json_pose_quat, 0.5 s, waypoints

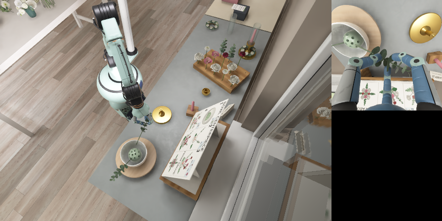R 346 -255 219, 15 -7 -99, 55 83 2, 29, tips 0 -21 146, 19 11 145, -20 14 147. Base. Camera 760 -616 1236, -30 40 -87, 87 49 -7
{"arm": {"position": [0.346, -0.255, 0.219], "rotation": [0.082, 0.287, 0.954, -0.012], "gripper": 0.029, "thumb": [0.000, -0.021, 0.146], "index": [0.019, 0.011, 0.145], "middle": [-0.020, 0.014, 0.147]}, "base": [0.000, 0.000, 0.000]}

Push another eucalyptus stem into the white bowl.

{"arm": {"position": [0.347, -0.254, 0.188], "rotation": [0.089, 0.279, 0.956, -0.015], "gripper": 0.014, "thumb": [0.000, -0.013, 0.143], "index": [0.009, 0.008, 0.141], "middle": [-0.007, 0.006, 0.140]}}
